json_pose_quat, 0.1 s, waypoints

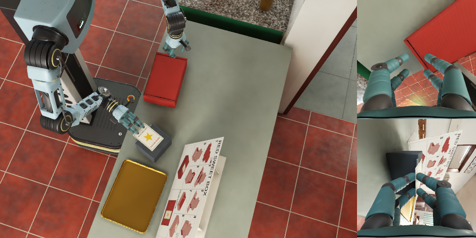R 359 -263 76, 88 -44 -17, 15 -8 98, 0, tips 19 -7 130, 19 6 131, -19 7 131, -19 -7 131. L 435 124 139, 0 0 -100, -59 -81 0, 30, tips 19 23 131, 19 -23 131, -19 -24 131, -19 23 131. Base. Camera 657 -760 1685, -8 34 -94, 97 23 0
{"right": {"position": [0.359, -0.263, 0.076], "rotation": [0.548, 0.653, 0.401, 0.337], "gripper": 0.000, "thumb": [0.019, -0.007, 0.130], "index": [0.019, 0.006, 0.131], "middle": [-0.019, 0.007, 0.131], "ring": [-0.019, -0.007, 0.131]}, "left": {"position": [0.435, 0.124, 0.139], "rotation": [0.000, -0.951, 0.309, 0.001], "gripper": 0.030, "thumb": [0.019, 0.023, 0.131], "index": [0.019, -0.023, 0.131], "middle": [-0.019, -0.024, 0.131], "ring": [-0.019, 0.023, 0.131]}, "base": [0.000, 0.000, 0.000]}

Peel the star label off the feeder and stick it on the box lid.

{"right": {"rotation": [0.547, 0.653, 0.401, 0.336], "gripper": 0.001, "thumb": [0.019, -0.006, 0.129], "index": [0.019, 0.001, 0.130], "middle": [-0.019, 0.003, 0.129], "ring": [-0.019, -0.003, 0.129]}, "left": {"position": [0.435, 0.124, 0.140], "thumb": [0.019, 0.023, 0.132], "middle": [-0.019, -0.023, 0.131]}}
